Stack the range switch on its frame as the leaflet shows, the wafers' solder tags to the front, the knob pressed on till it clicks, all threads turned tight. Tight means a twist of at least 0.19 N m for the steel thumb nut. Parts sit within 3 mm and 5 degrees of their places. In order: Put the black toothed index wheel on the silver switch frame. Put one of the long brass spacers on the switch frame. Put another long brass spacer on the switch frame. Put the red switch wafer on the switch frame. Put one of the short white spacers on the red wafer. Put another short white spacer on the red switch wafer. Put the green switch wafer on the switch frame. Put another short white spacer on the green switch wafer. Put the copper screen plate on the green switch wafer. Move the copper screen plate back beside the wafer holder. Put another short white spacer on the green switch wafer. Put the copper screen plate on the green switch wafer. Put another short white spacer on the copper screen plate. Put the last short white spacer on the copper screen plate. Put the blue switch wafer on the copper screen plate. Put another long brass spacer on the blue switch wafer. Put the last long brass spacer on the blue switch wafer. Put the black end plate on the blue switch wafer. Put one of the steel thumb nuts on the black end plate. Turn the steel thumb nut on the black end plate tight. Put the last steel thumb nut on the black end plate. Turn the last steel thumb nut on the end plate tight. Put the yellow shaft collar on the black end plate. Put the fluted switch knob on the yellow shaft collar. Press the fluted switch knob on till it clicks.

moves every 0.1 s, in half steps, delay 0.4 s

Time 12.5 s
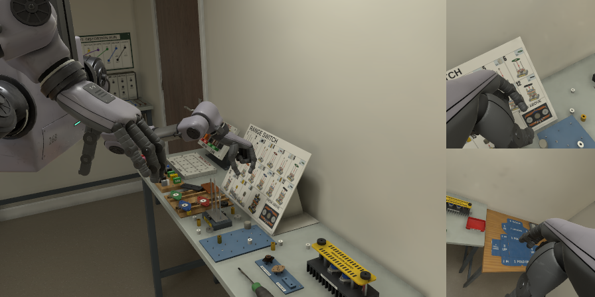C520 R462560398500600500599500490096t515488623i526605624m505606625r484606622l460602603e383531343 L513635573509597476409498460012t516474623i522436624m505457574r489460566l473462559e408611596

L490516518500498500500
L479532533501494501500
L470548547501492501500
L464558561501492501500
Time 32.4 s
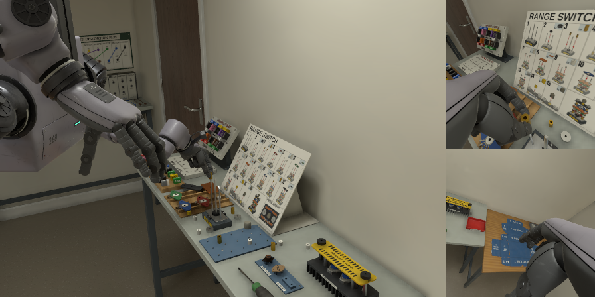C520 R462560399500600500599500490096t515488623i526605624m505606625r484606622l460602603e383531343 L482646597540591490492493401002t515467625i521444626m505456567r488459559l473461554e384597606

L499572499
L500570500
L500568500
L500564500
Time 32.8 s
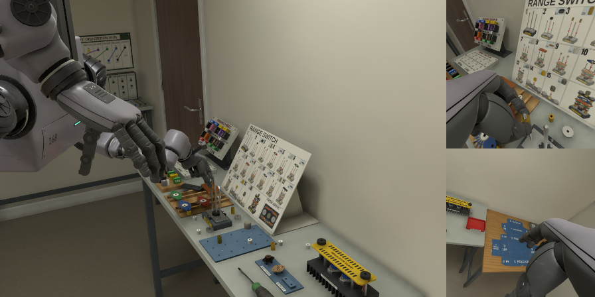C520 R462560398500600500599500490096t515488623i526605624m505606625r484606622l460602603e383531343 L483657596540591490492493401002t515467625i521444626m505456567r488459559l473461554e381607595

L500548500
L500532500
L500514500
hold
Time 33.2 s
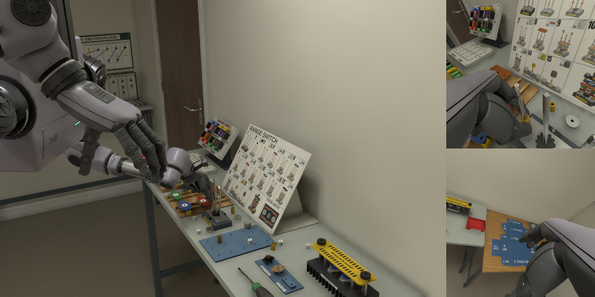C520 R462560398500600500599500490096t515488623i526605624m505606625r484606622l460602603e383531343 L483672596540591490492493401002t515467625i521444626m505456567r488459559l473461554e380616582

hold
Lt501496499i500503499
L499502501t499500500i500501500
Lt500501500i500499500
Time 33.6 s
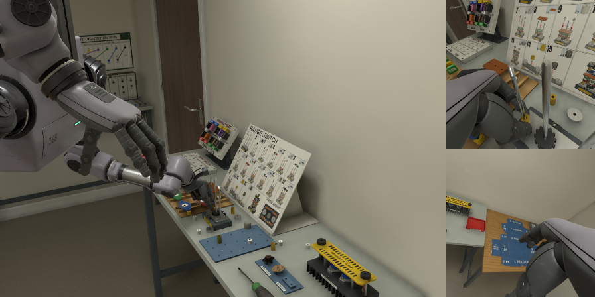C520 R462560398500600500599500490096t515488623i526605624m505606625r484606622l460602603e383531343 L483677596540591490492493401002t515467625i521444626m505456567r488459559l473461554e380619577

Lt500501500
Lt500501500i500499500
Lt500501500i500499500
Lt500505500i500495500
Lt501506499i501492499m500500504r500501503l500501503
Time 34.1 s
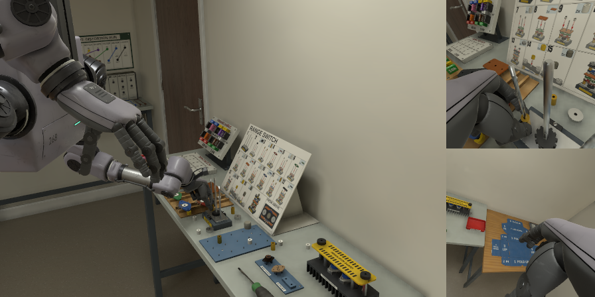C520 R462560398500600500599500490096t515488623i526605624m505606625r484606622l460602603e384531343 L482678597540591490492493401003t514468625i521443626m505456567r488459559l473461554e380619578

Lt501503499m500500506r500501505l500501504
Lt501500500i500496500m500500506r500501505l500501504
Lt500498500m500500504r500500504l500500503
hold
L492496500l500500501
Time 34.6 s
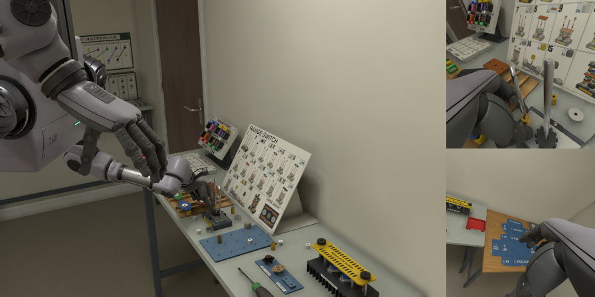C520 R462560398500600500599500490096t515488623i526605624m505606625r484606622l460602603e383531343 L482678597540591490492493401010t514472625i522439626m505456567r488459560l473461554e380619578

L479492501
L465488498500502500500
L458486490499504499500
L467488474499510496500t500501500i500499500
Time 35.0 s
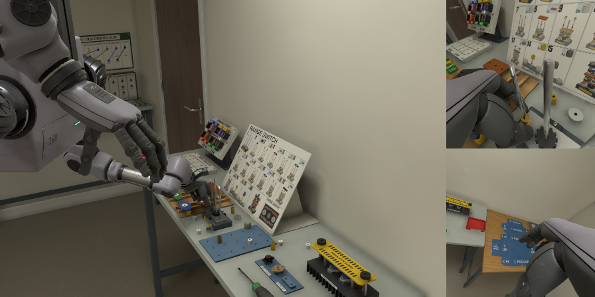C520 R462560398500600500599500490096t515488623i526605624m505606625r484606622l460602603e383531343 L482678596540591490492493401011t515472624i522435626m505456574r489460566l473462559e380619578

L482494451496518493500
L499502429496526490500
L515506414495530489500t500501500
L527508409493534487500
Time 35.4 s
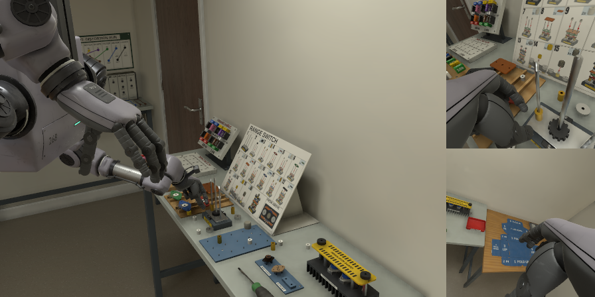C520 R462560398500600500599500490096t515488623i526605624m505606625r484606622l460602603e384531343 L475675595540591489490493401011t515472624i522435626m505456574r489460566l473462559e374615581

L535506406493536487500
L537506411495534491500
L538504415495532491500
L532504426496526493500
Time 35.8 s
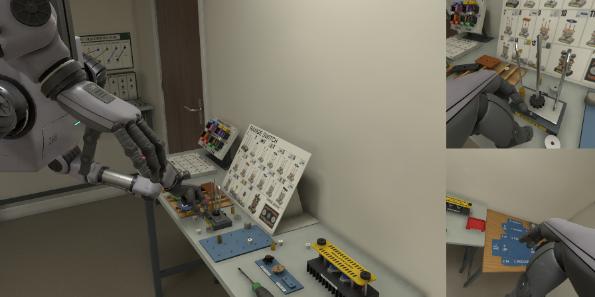C520 R462560398500600500599500490096t515488623i526605624m505606625r484606622l460602603e383531343 L476675579543587478470491405013t515473624i522434626m505456574r489460566l473462559e367617571

L520502448497518494500
L512502469497512497500
hold
L501500499
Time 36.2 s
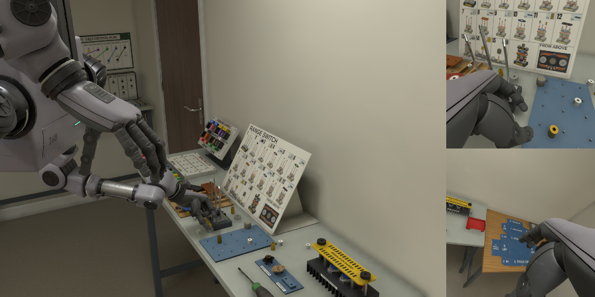C520 R462560398500600500599500490096t515488623i526605624m505606625r484606622l460602603e383531343 L483676560543583465448491415013t515473624i522434626m505456574r489460566l473462559e368623555

hold
hold
L500500500
L501502499
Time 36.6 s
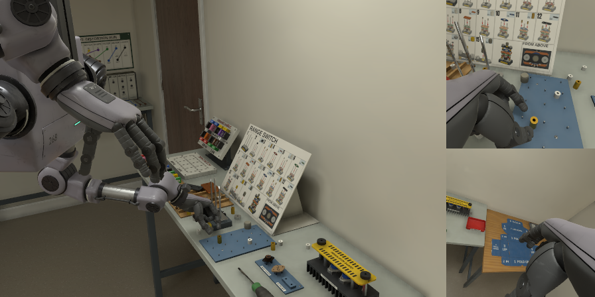C520 R462560398500600500599500490096t515488623i526605624m505606625r484606622l460602603e383531343 L486677554541582461442491419013t515473624i522434626m505456574r489460566l473462559e370625549

L506510497
L511520495
L514526492
L513526490
L512524492
L509518495
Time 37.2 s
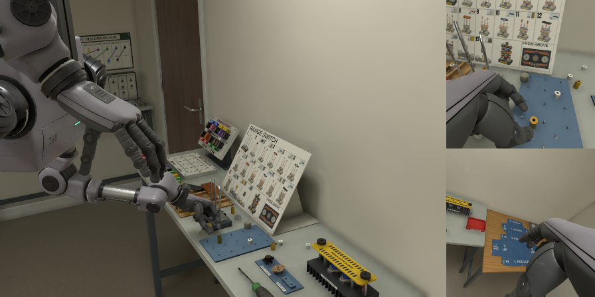C520 R462560398500600500599500490096t515488623i526605624m505606625r484606622l460602603e383531343 L486677554541582461442491419013t515473624i522434626m505456574r489460566l473462559e370625549

L506510497
hold
hold
Lt500498500i500503500
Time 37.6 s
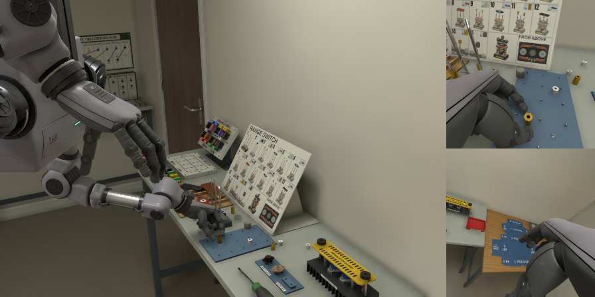C520 R462560398500600500599500490096t515488623i526605624m505606625r484606622l460602603e383531343 L488682552541582461442491419013t515473624i522434626m505456574r489460566l473462559e374627546

Lt500495500i499506500
Lt500495500i499506500
Lt500495500i499507500
Lt500496500i499507500
Lt500496500i499507499
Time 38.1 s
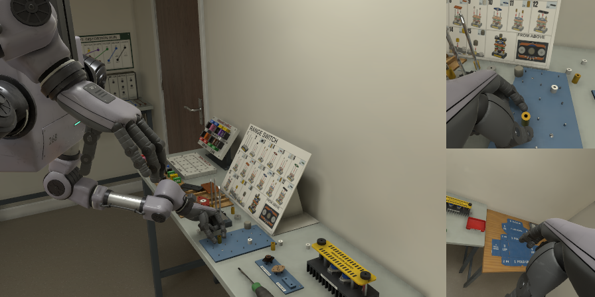C520 R462560398500600500599500490096t515488623i526605624m505606625r484606622l460602603e383531343 L490684552541582461442491419013t515473624i522434626m505456574r489460566l473462559e375627545

Lt500498499i499504498
Lt501494498i499507497m500500499r500500498l500500499
Lm500500497r500500497l500500497
Lt501493498
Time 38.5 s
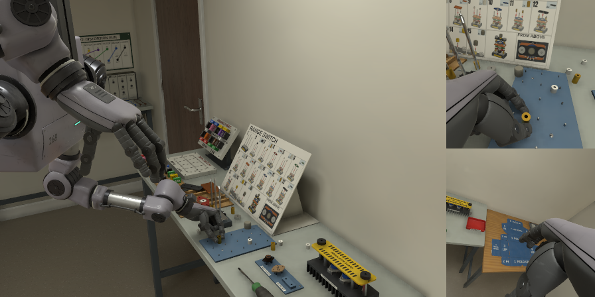C520 R462560398500600500599500490096t515488623i526605624m505606625r484606622l460602603e383531343 L490684552541582461442491419004t515468625i521442627m505456574r489460566l473462559e375627545

Lm500500497r500500497
Lm500500497r500500497l500500498
hold
L500498500t502495499m500500497r500499498l500499498
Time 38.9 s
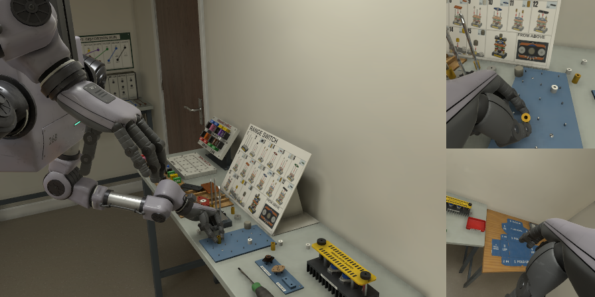C520 R462560398500600500599500490096t515488623i526605624m505606625r484606622l460602603e383531343 L489684552541582461442491419002t514467624i521444626m505456573r489460564l473462558e375627545

L500486500
L499474501500498500500
L500464508500492500500
L498458516500484500500
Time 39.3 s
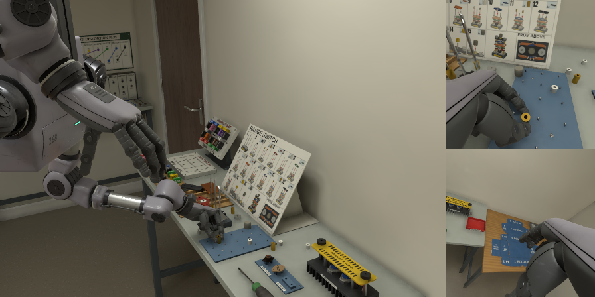C520 R462560398500600500599500490096t515488623i526605624m505606625r484606622l460602603e383531343 L490684552541582461442491419002t514466624i521444626m505456569r489460561l473462555e375627545

L496448525499476499500
L495438530499468499500
L496434534499464499500
L498434532500462497500
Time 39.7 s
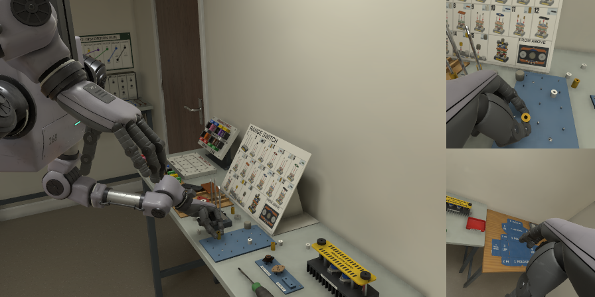C520 R462560398500600500599500490096t515488623i526605624m505606625r484606622l460602603e383531343 L489679552542582462444491418002t514467624i521444626m505456567r488459560l473461554e374627545

L496438534501462499500
L498440532500462500500t502494498r500500499l500500499
L499442531499462499500
L499444531499462499500
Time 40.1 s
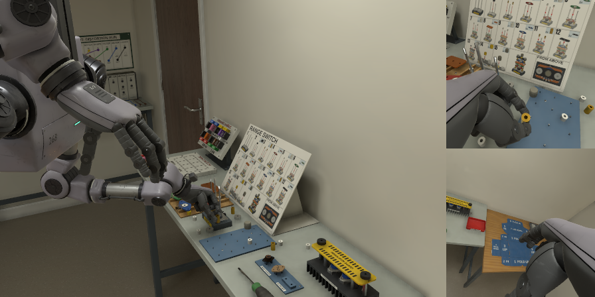C520 R462560398500600500599500490096t515488623i526605624m505606625r484606622l460602603e384531343 L489667559550581471463490408002t514467624i521444626m505456567r488459560l473461554e373626545

L499450528500462500500
L501456527500462500500
L502464523500462500500
L504472521500462503500
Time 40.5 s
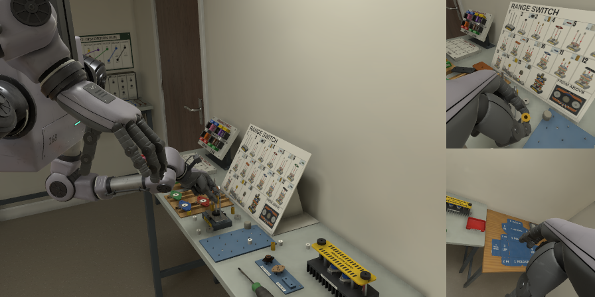C520 R462560398500600500599500490096t515488623i526605624m505606625r484606622l460602603e384531343 L488654566557581486489490401002t514467624i521444626m505456567r488459559l473461554e378628544

L507484516500464503500
L507494513500462503500
L507504507500464503500
L510510505500464503500
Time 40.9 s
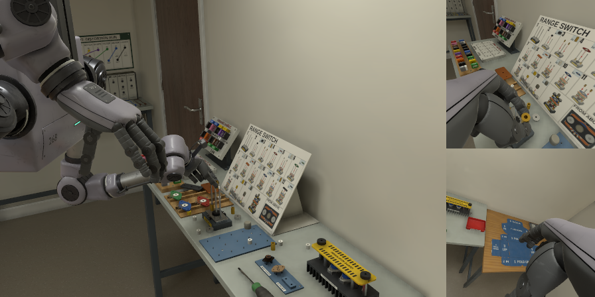C520 R462560398500600500599500490096t515488623i526605624m505606625r484606622l460602603e384531343 L488644573559580502517490402002t514467624i521444626m505456567r488459559l473461553e387631542

L510510502500472503500
L506508500500482503500
L503504500501490501500
hold
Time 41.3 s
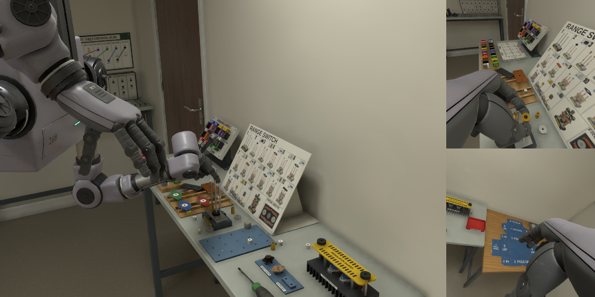C520 R462560398500600500599500490096t515488623i526605624m505606625r484606622l460602603e383531343 L489642576555581517543490410002t514467624i521444626m505456567r488459559l473461553e399632539

hold
hold
L495506510
L494512517497500500500
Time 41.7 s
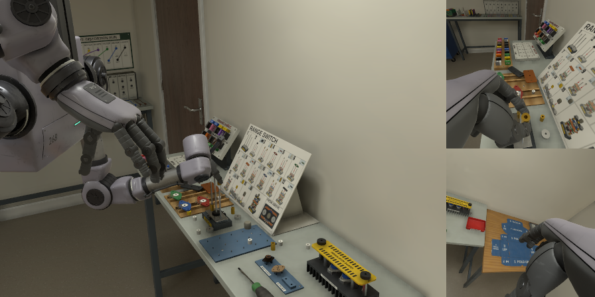C520 R462560398500600500599500490096t515488623i526605624m505606625r484606622l460602603e383531343 L490644577551582526556491418002t514467624i521444626m505456567r488459559l473461553e406633537

L497516514
L500518506t503494499
L500526500
L499536499
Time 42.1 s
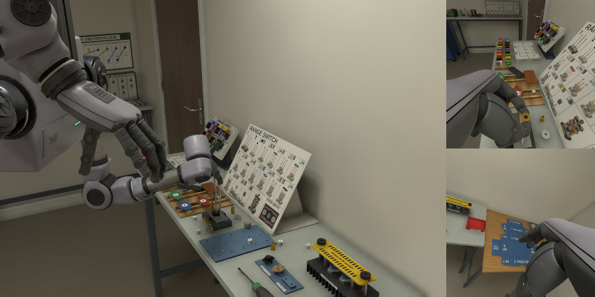C520 R462560398500600500599500490096t515488623i526605624m505606625r484606622l460602603e383531343 L490644577551582526557491418002t514467624i521444626m505456567r488459559l473461553e405633538

L500554500
L500568500
L499576501
L500576500
